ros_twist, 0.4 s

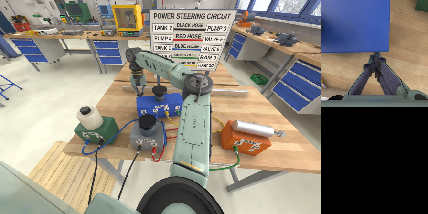R 664 335 72, -20 -12 -97, -52 86 0, 0. Base. Head 22 44. Camera 234 32 498, 67 27 -70, 38 -93 0

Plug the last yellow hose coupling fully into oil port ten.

twist: {linear: {x: 0.080, y: 0.013, z: 0.010}, angular: {x: 0.02, y: -0.04, z: -0.02}}
gripper: {position: 0.000}
cmd_vel: {linear: {x: -0.002, y: -0.001}, angular: {z: 0.000}}
head: {pan: 0.00, tilt: 0.00}
